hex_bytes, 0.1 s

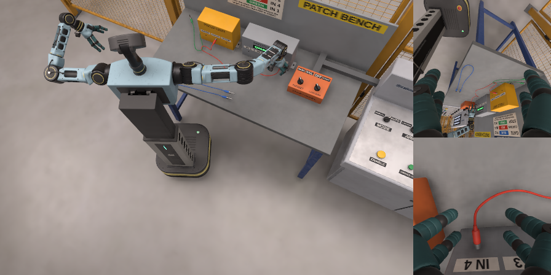R 227 1678 1014, 2 100 2, -85 1 53, 62, tips 19 -40 125, 19 39 126, -19 39 126, -19 -39 126. L -797 1456 1154, 52 85 -1, 2 0 100, 112, tips 19 66 131, 19 -66 131, -19 -66 131, -19 66 131. Base. Camera 2659, -11 94 33, 99 12 0

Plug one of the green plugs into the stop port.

8DE8AE7D28127F68AF57080080080080082E80580082E8068007D28068027FC7FE800800800000800800800800800800800800800800800800800800800
